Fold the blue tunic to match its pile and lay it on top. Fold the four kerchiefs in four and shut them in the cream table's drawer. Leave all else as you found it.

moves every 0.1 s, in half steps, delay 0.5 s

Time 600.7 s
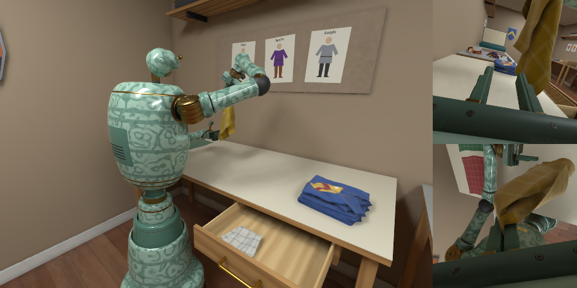C517 R506523562451583527575556464002e544506481 L513586583569483430429500430037e418590578

hold
hold
L500498500
hold
hold
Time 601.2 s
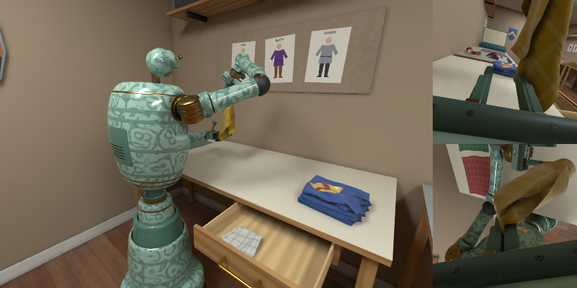C517 R506523562451583527575556464002e544506481 L518585574569483430429500430037e420592572

hold
hold
hold
hold
hold
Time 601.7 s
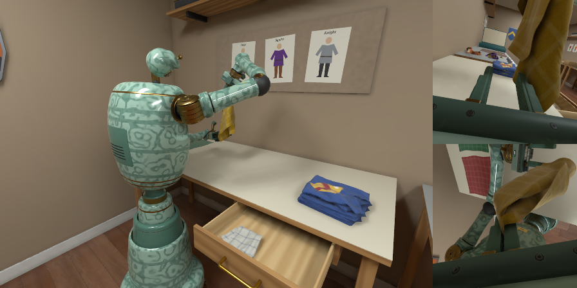C517 R506523562451583527575556464002e544507481 L518585574569483430429500430037e420592572

hold
hold
hold
hold
hold
L497496495
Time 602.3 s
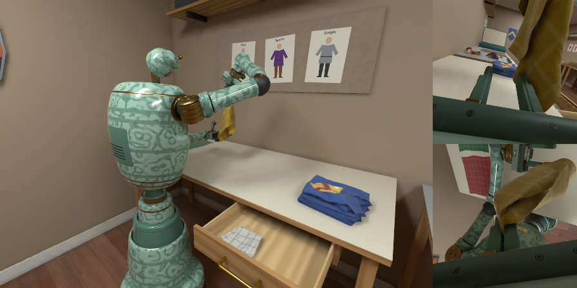C517 R506523562451583527575556464002e544506481 L518585574569483430429500430037e420592572

L495490493
L495484493
L497478494
L501476496
L500476498
L500480498
L500486498
hold
L498496500
